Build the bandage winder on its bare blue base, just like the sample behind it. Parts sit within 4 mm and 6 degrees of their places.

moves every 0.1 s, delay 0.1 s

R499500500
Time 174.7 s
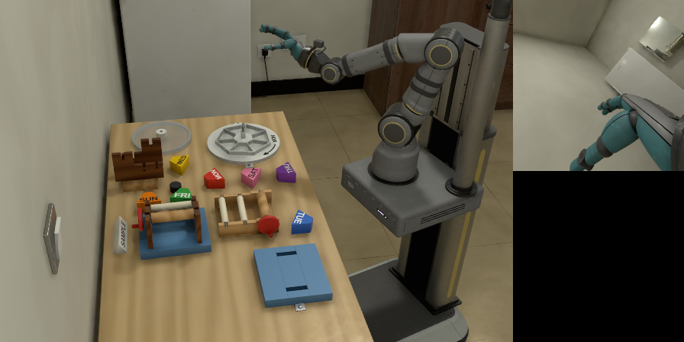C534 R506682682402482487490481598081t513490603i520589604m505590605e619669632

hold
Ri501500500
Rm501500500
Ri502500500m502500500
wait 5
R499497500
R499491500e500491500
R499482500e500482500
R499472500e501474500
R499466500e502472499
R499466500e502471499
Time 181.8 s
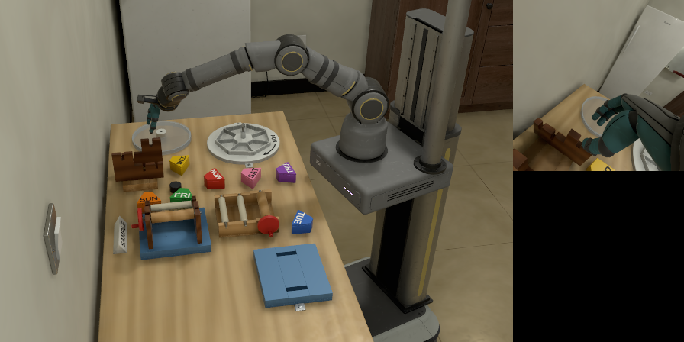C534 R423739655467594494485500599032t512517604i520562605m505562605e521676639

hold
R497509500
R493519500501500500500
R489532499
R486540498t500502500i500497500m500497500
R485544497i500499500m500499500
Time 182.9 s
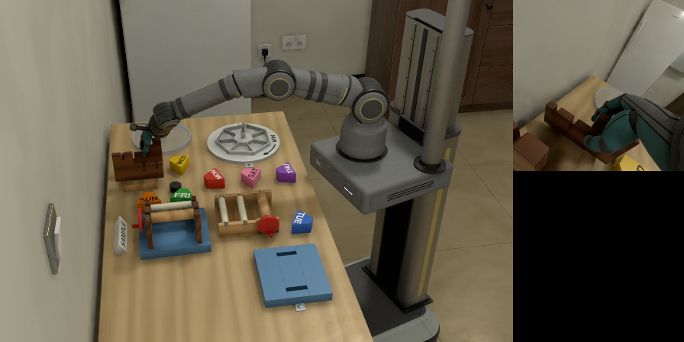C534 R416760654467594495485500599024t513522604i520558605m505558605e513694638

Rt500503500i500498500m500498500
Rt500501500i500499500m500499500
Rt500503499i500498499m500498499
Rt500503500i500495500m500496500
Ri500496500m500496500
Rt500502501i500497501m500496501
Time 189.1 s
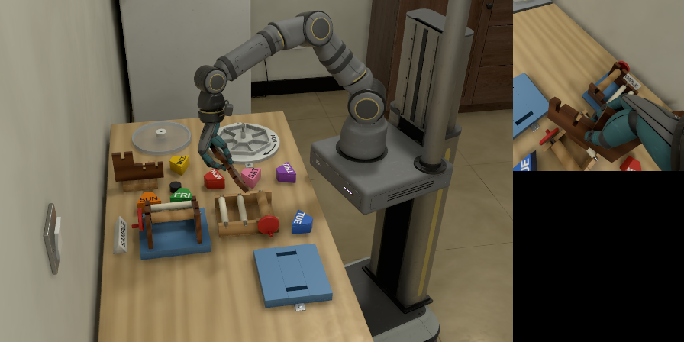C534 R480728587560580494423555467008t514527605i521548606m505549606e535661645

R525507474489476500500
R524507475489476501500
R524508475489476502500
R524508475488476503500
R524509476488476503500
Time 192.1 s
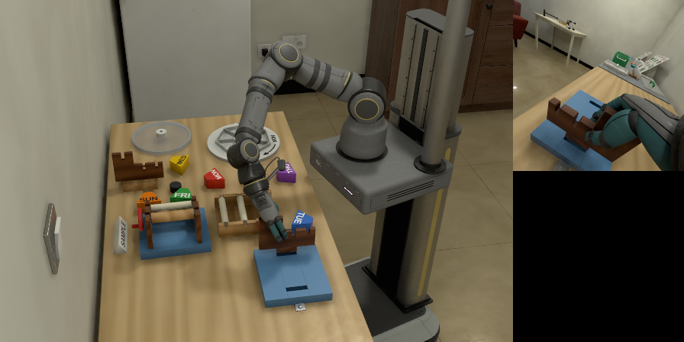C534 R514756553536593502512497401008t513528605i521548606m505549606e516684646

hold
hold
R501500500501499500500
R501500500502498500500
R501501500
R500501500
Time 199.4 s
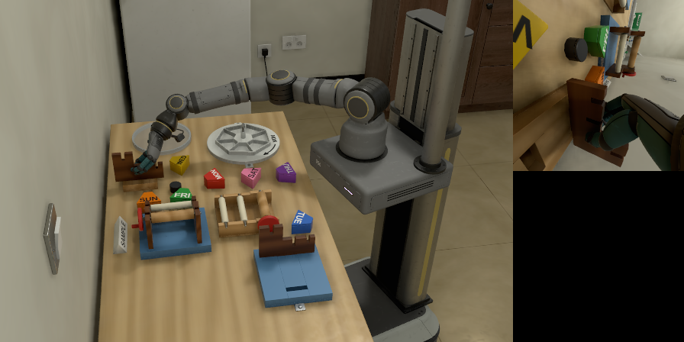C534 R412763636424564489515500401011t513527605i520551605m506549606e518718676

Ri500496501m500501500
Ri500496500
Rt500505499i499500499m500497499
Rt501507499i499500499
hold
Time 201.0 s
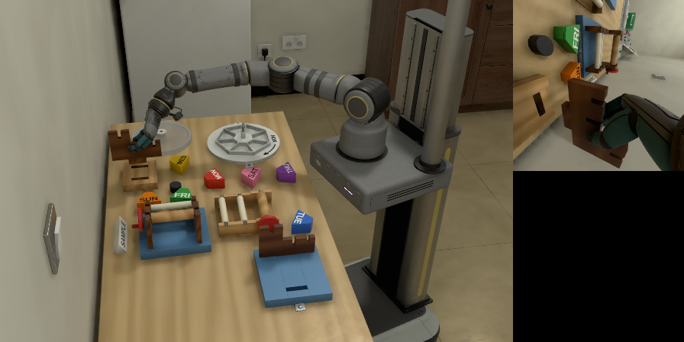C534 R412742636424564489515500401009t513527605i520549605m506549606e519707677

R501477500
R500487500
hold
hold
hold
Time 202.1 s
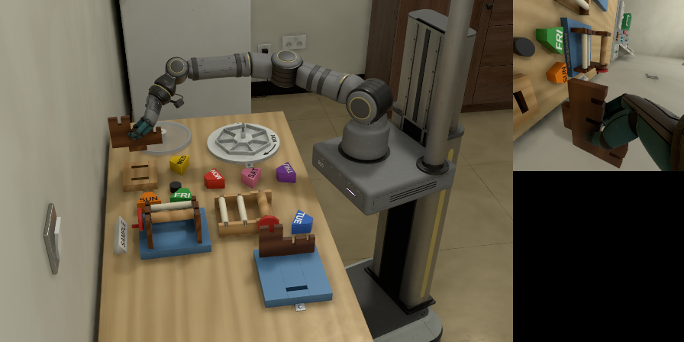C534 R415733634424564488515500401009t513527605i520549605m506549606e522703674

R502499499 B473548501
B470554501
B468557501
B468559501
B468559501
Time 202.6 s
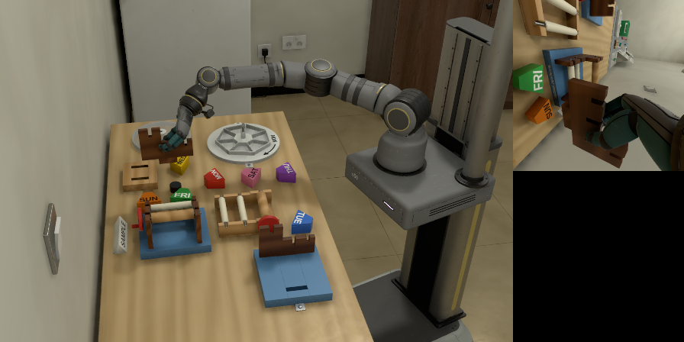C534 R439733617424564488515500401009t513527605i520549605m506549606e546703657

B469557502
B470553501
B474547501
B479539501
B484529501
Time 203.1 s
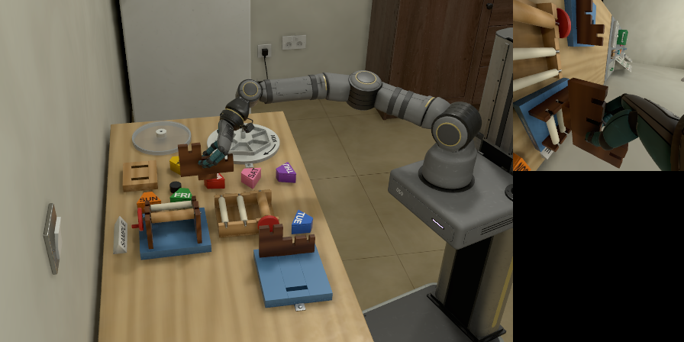C534 R467732598424564488516500401009t513527605i520549605m506549606e573703639

B489519500
hold
hold
hold
hold
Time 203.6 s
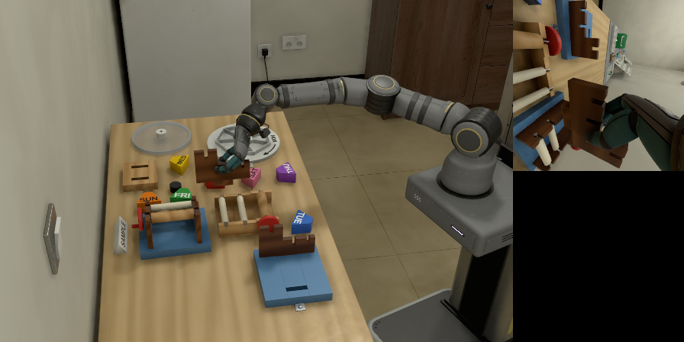C534 R475733592424564488516500401009t513527605i520549605m506549606e582703633

hold
hold
hold
R503490496
R507481489
R517475475
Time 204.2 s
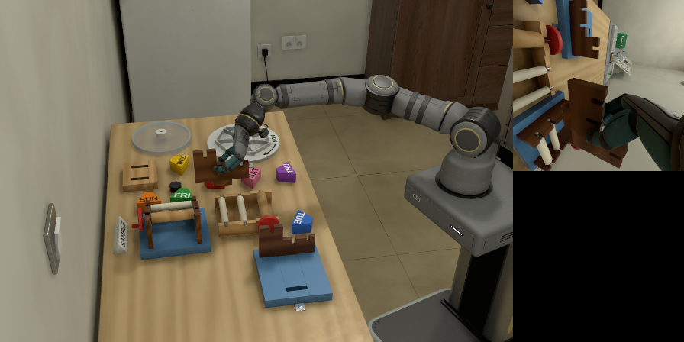C534 R475732592424564488516500401009t513527605i520549605m506549606e582702633

R526476461
R535484449
R539493442500500501500
R542501439
R542507438
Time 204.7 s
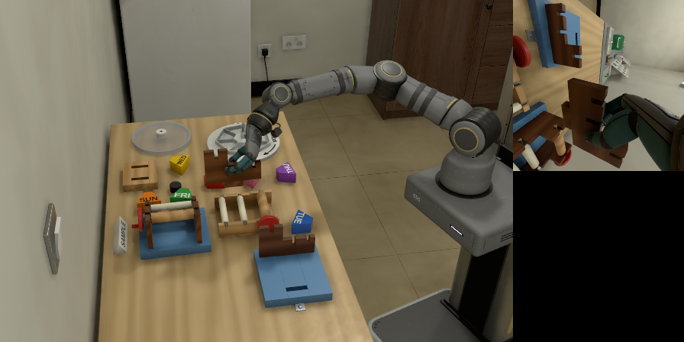C534 R484725578424564488515500401009t513527605i520549605m506549606e586693637

R542512439500500500500
R542516439
R542519440
R541522441500500500500
R540525442
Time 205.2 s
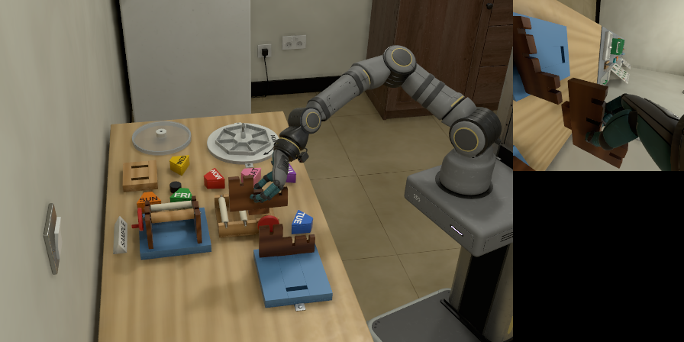C534 R500729554423563489515501401009t513527605i520549605m506549606e590681632

R539529443
R537533445
R535537449
R530541457500500501500
R523543467
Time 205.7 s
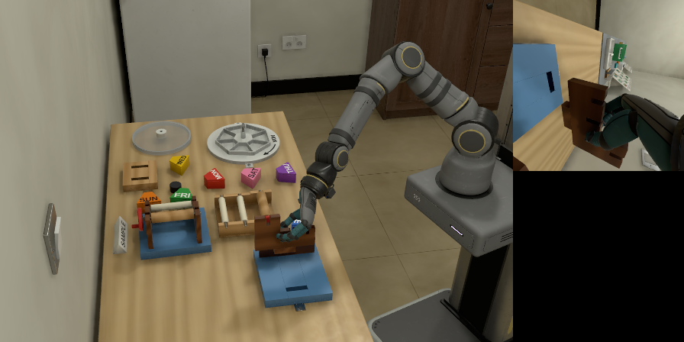C534 R515741532424564489515501401009t513527605i520549605m506549606e589671614

R515540479
R508533489
R504523496
R501514499
hold
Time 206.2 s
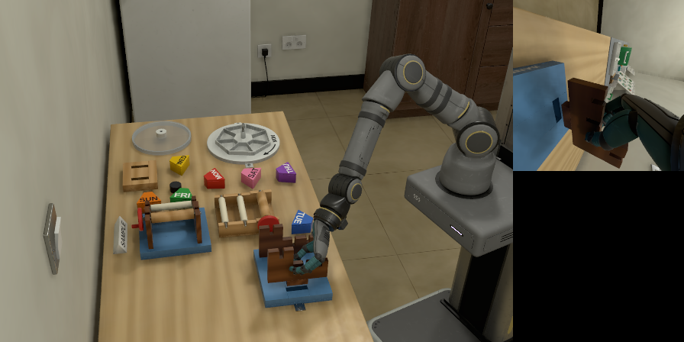C534 R521755523423563489515501401009t513527605i520549605m506549606e586672601

R500502500
hold
hold
R500501501501500500500t499504499i500499500m499497498
R500502501
R500504501
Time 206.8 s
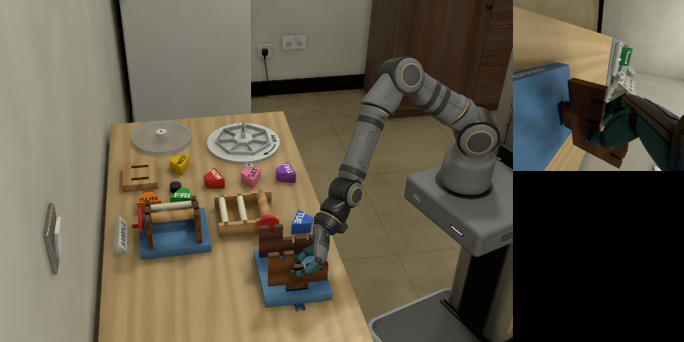C534 R521757523423563489515501401009t513527605i520549605m506549605e586673601

R500505501
R500506501
R500506501
hold
hold
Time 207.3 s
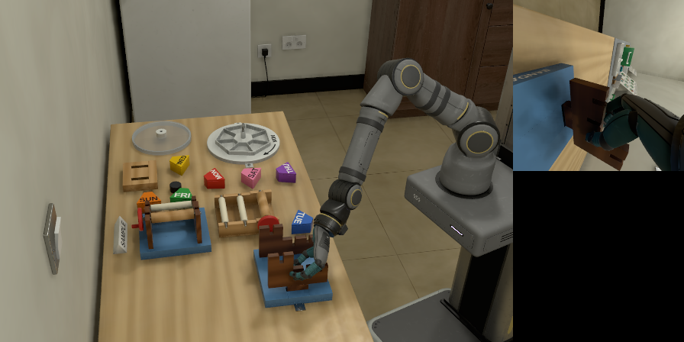C534 R521759523423563489515502401009t512527605i520549605m505548605e585674600

R499502500
hold
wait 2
R500497500501500500500
R500493500
R500493499502500500500t502505499m500498500
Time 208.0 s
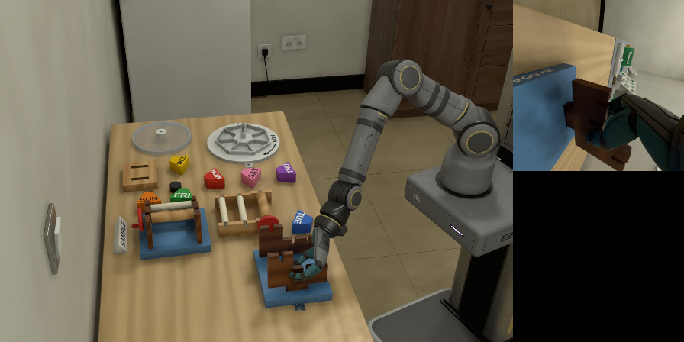C534 R521760523423563489515502401009t511527605i520549605m505548604e585674600

R500494499503500501500
R500497499504500501500
R500498499504500501500
R500500500
R500501500502500500500
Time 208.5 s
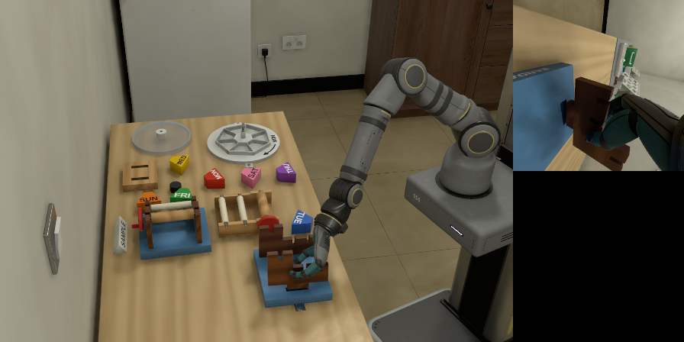C534 R521758523422562492515506401009t512527605i521550605m505548605e587672597

hold
hold
Ri499497499
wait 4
R499500501
hold
hold
R500500500
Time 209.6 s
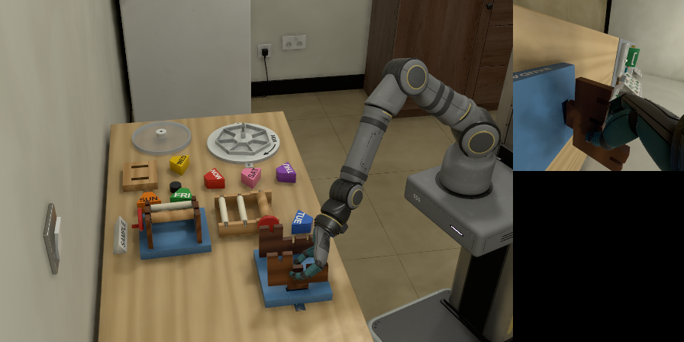C534 R521758523422563493515508401009t512527605i520550605m505548605e587672596

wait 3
R500499501500498501500
R500499501500497502500
R500500501500496502500
R500500501500496502500
R500500501500495502500
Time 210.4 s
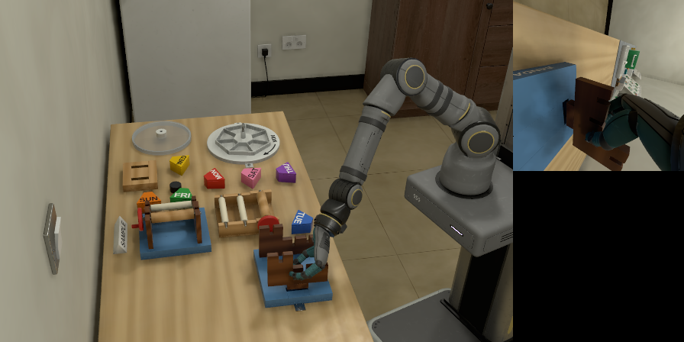C534 R521759523422561491518508402009t512527605i520550605m505548605e587672598

R500499501500495502500
R500500501
R500501501
R500503501
R500504501
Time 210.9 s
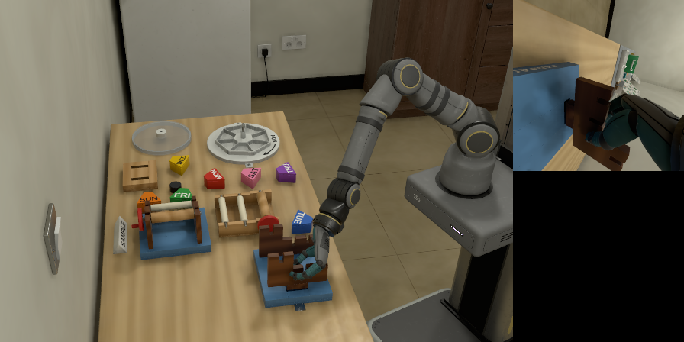C534 R521759523421560487522509403009t512527605i520550605m505548605e585674601

R500504500
R500505500t499504498m500498499
hold
hold
hold
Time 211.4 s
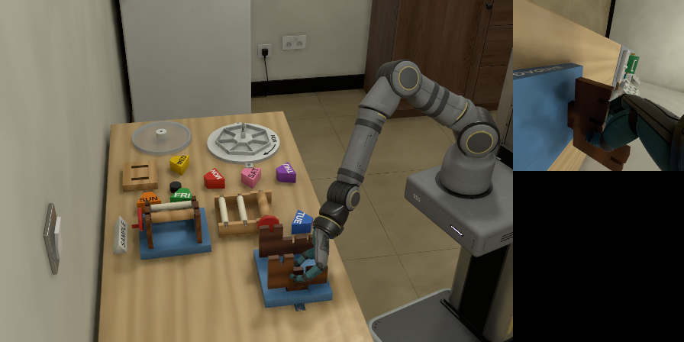C534 R521761523421560487523509403009t512527604i520550605m505548605e584675600

hold
R500505501499500499500
R500510501
R499511501
hold
R500504500
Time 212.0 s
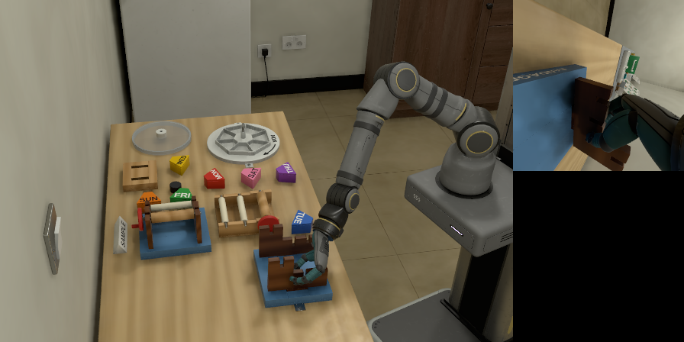C534 R521763523421560486523508403009t512527604i520550605m505548605e583677601

hold
hold
Rt501505500m500499500
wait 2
R499501500t501503499
Rt500501500i500499500m500499500
Rt500499500i500501500m500501500
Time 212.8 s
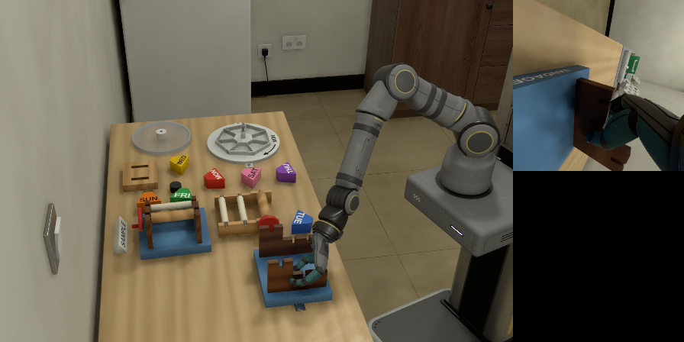C534 R521764523421560486523508403009t511527605i520549605m505548605e583677600

Rt500499500i500502500
R500499501t500498500i500502500m500502500
R501498501t500497500i500503500m500503500
R508493502t500494500i500506500m500508500
R515486503t501500500i500501500m500503500
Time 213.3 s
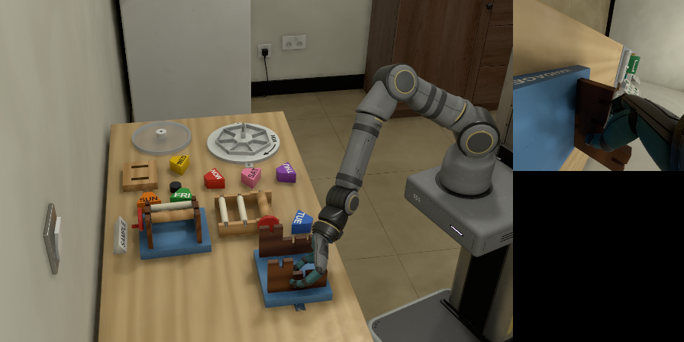C534 R521764523421560486523508403015t511524605i520553605m505551606e583677600

R521475505504499500500t501496500i500505500m500507500
R522466507508498500500t501492500i500510500m500510500
R517463511515496501500t501490500i500512500m500511500
R510465515520495501500i500508500
R503471520523494501500
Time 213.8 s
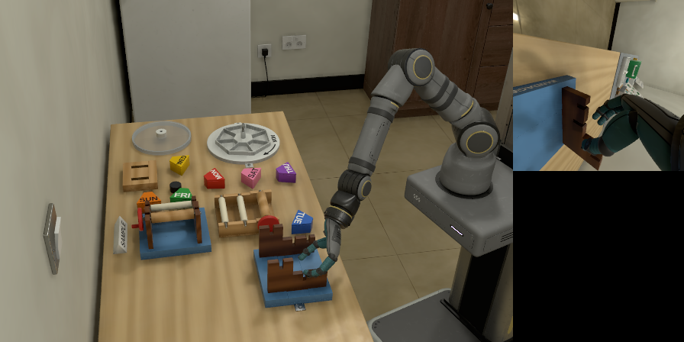C534 R528754525421561490525517405037t512515605i520565605m505564606e591667600

R499477524524493500500
R497482528525492499500
R495486530525492499500
R494490532525491498500
R493494533524491498500
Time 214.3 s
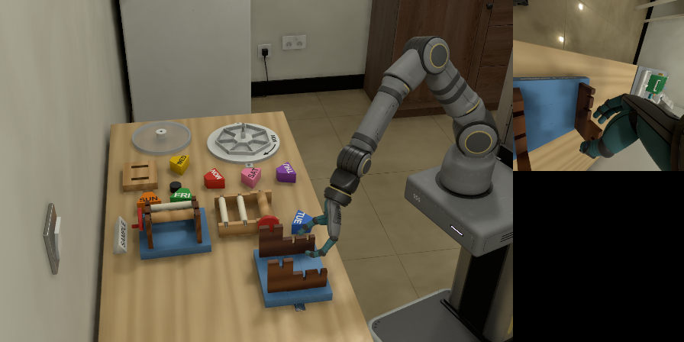C534 R528746535422562502534546418041t512513605i520566605m505566606e599660601

R493498534524491497500
R492500535524491496500
R491502536524490495500
R490504537523490494500
R490505538523490493500
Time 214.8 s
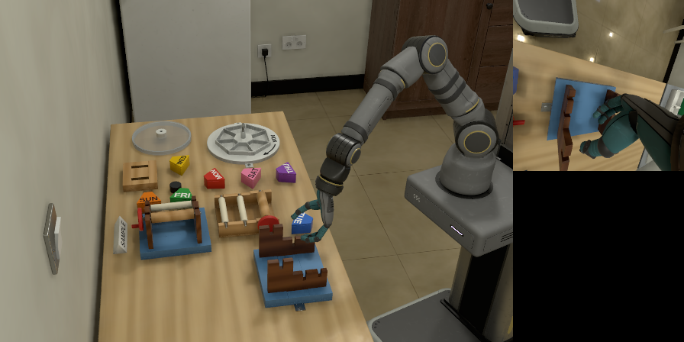C534 R525745549424564512546567441041t512513605i520566605m505566606e598660603

R489507539523490493500
R489508540523490492500
R488510541522490491500
R487512542521490490500
R487513543521490488500
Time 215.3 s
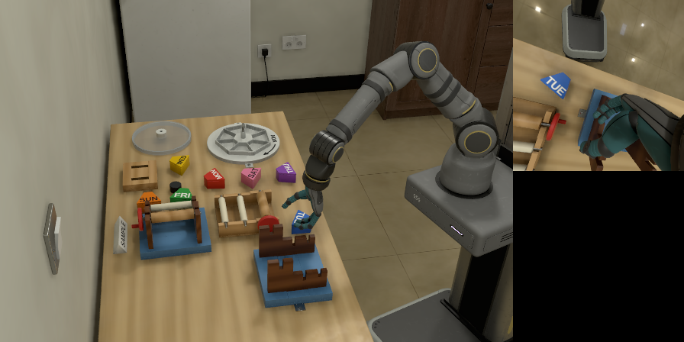C534 R521749564428566522560574470041t512513605i520566605m505566606e594664603

R486515543520489487500
R485516543520489486500
R484518542519490486500
R484519540518491486500
R485518533514493487500
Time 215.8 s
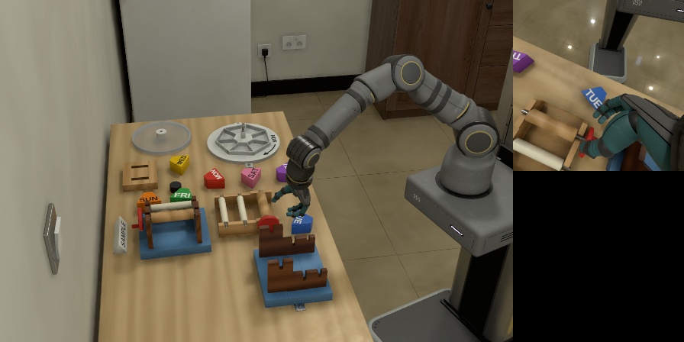C534 R516755581437571530575567499041t512513605i520566605m505566606e586672603

R487516526511494490500
R491511516
R495506509504498497500
R498502503
hold
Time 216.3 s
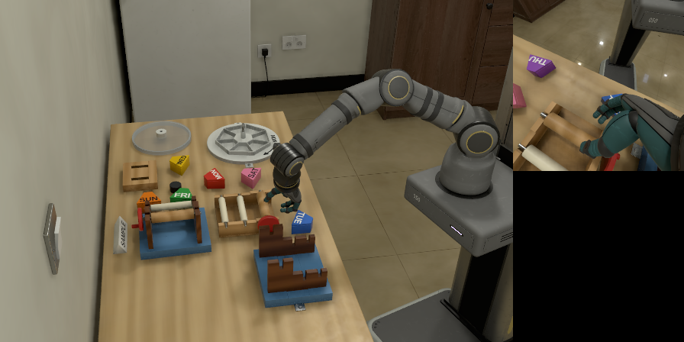C534 R512760590443574535581557511041t512513605i520566605m505566606e581681601

hold
hold
R493508504t500502500i500498500m500498500
R487517508
R482523511
R482524512
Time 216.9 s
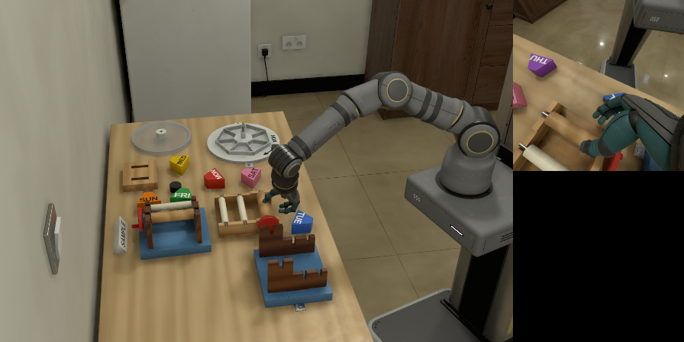C534 R510763591443574535581557511038t513514605i520565605m505565606e579685601

R487517509
hold
hold
Rt500504500i500497500m500497500
R499500500t500506500i500495500m500494500
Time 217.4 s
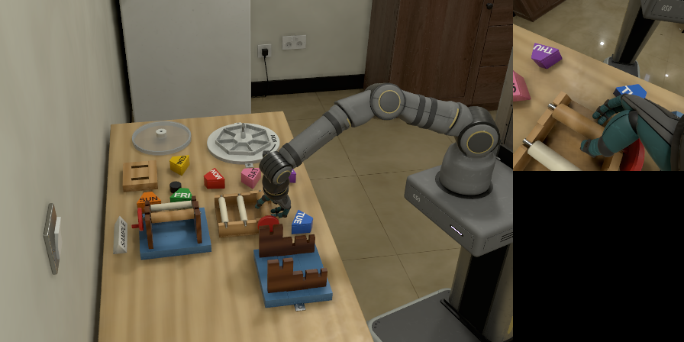C534 R506768593443574535581557511037t513514605i520565605m505564606e577690600

Ri500495500
Rt500506500i500495500m500494500
Rt500506500i500495500m500494500
Rt500506500i500495500m500494500
Rt500502499i500499500m500499499
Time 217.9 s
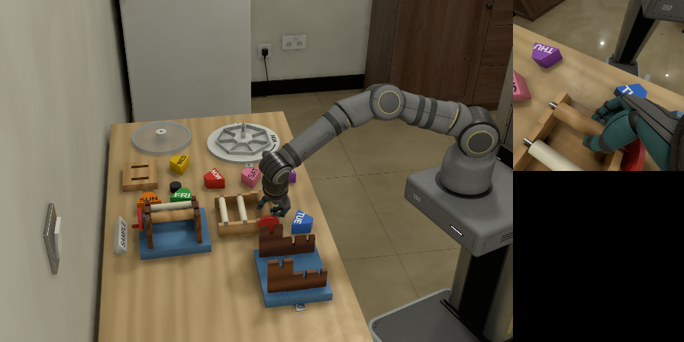C534 R505768593443574535581557511023t513521605i520558605m505557606e577690600

Rt500506498i500498499m500498498
Rt501509497i499497499m500497498
Rm500496499
hold
Ri500496499
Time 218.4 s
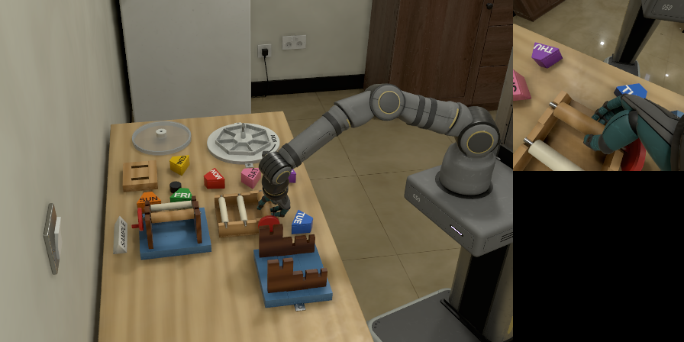C534 R505768593443574535581557511021t513523604i520557605m505556605e577690600

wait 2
R500494500
R500488500
R500481500
R500477500
R500476500
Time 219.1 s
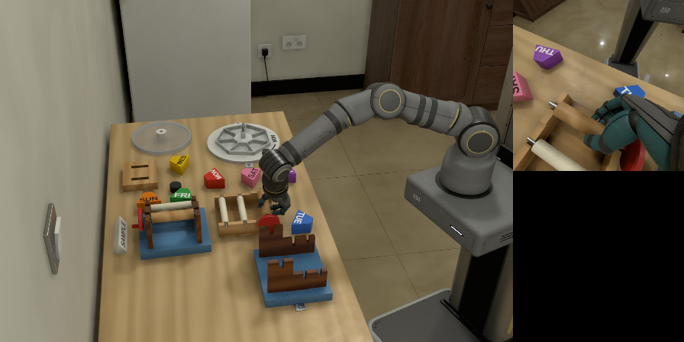C534 R505766593443574535581557511021t513523604i520557605m505556606e577689600

R500478500
R500484500
hold
R500496500
hold
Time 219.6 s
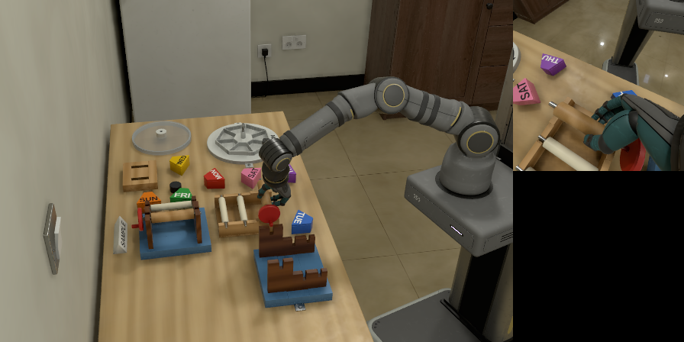C534 R505759593443574535581557511021t513523604i520557605m505556606e578686600

hold
hold
R501498500497502502500
R501496499495504505500
R501492497491508509500
R501489495489511512500
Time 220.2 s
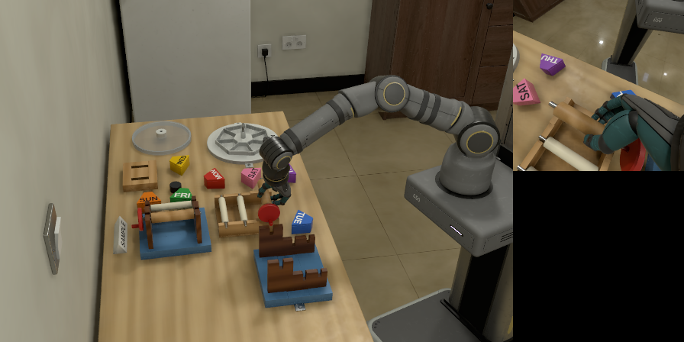C534 R505758593442574535580559509021t513523604i520557605m505556606e579684601

R501486492486514513500
R502485490485516513500
R502484488484517513500
R502484487484517512500
R502484486483517511500
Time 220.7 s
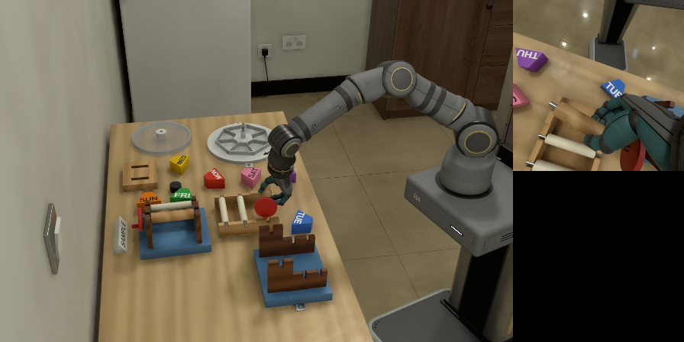C534 R506753590436569533569571484021t513523604i520557605m505556606e584676606

R502483485482517510500t500507499m500495498
R502483485482518509500
R502483485482518509500
R501483485482518508500
R501483485481518507500
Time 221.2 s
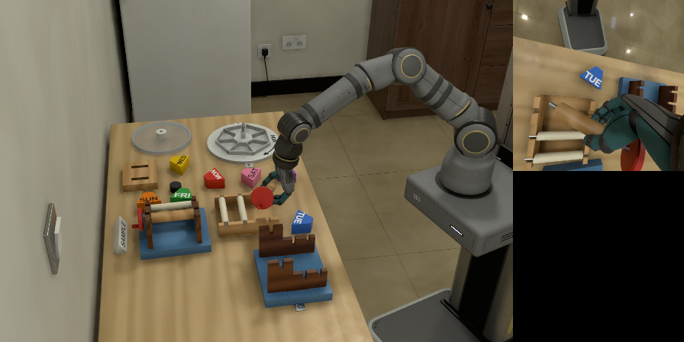C534 R506747584434568533551572453021t513522605i520557605m505556605e589670609

R501484485481518506500
R501484484481518505500
R501484484481518505500
R501484484480518504500
R501485484480518504500
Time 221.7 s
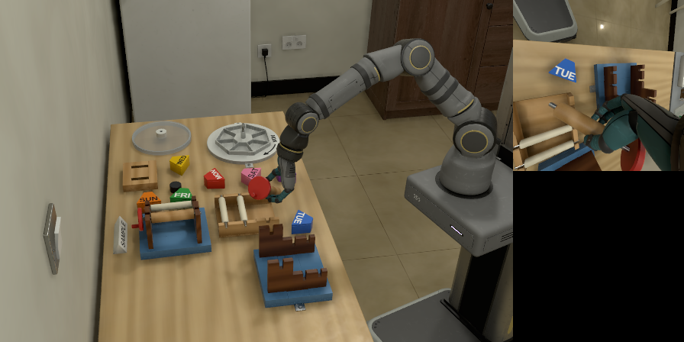C534 R507741578436570531531560427021t513522605i520557605m505556605e594665611

R501485484480518503500
R501486484480517503500
R501486485480517502500
R501486485480517501500
R501486485479517501500
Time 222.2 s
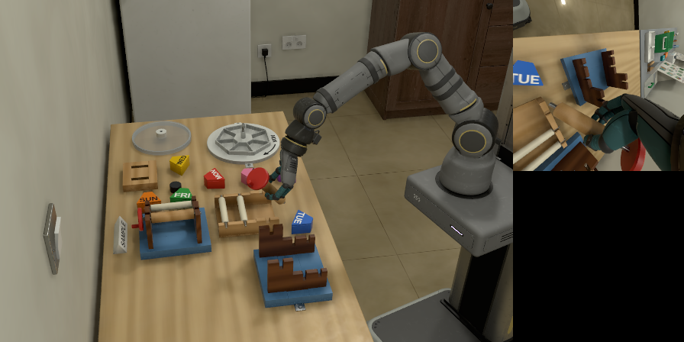C534 R507735572440575527508539408021t513522605i520557605m505556605e598662613

R501487485479517500500
R501488485479517500500
R501488485479517500500
R501489485479516500500
R501489485478516499500
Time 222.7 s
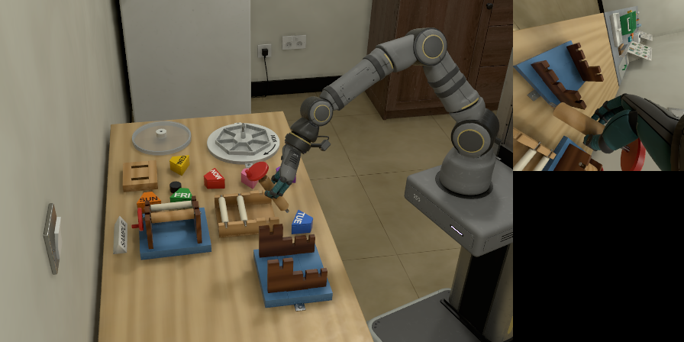C534 R508731566445581518486513402021t513522605i520557605m505556605e601660615

R501490485478515499500
R501491485478515499500
R501492486478515498500
R501493486478515498500
R501493486478515498500
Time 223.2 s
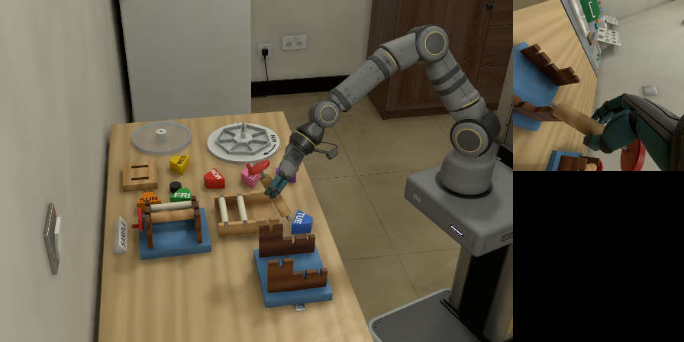C534 R509727559449586503464482408021t513522605i520557605m505556605e603660619

R501495486477514498500
R501495486477514498500
R501497487477514498500
R501498487477514498500
R501500487477513498500
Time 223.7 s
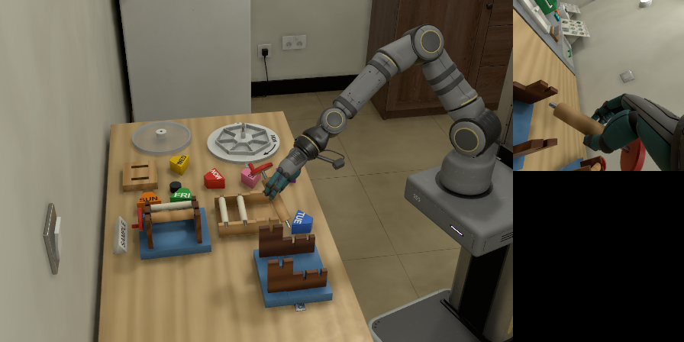C534 R509725553450586489449460424021t513522605i520557605m505555605e601663624

R501501486477513498500
R502503487476512498500
R502505487476512499500
R502509488476512499500
R501512488476512499500t502508498
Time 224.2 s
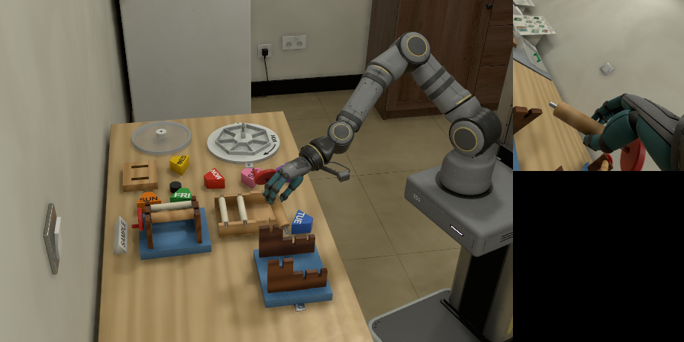C534 R510726548449581471436442450021t513522605i520557605m505555605e595673632

R502517488475511499500
R502523489476510499500
R502531491478509500500
R501537493482507500500
R501530495488505500500t499508498m500497499
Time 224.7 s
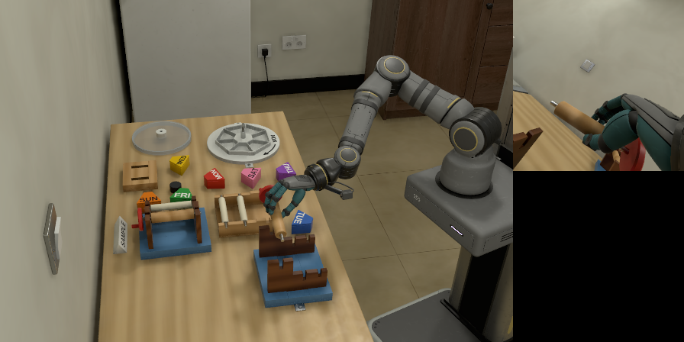C534 R510733543444570455430431480021t514522605i520557605m505555605e587693638

hold
hold
hold
R500501500
hold
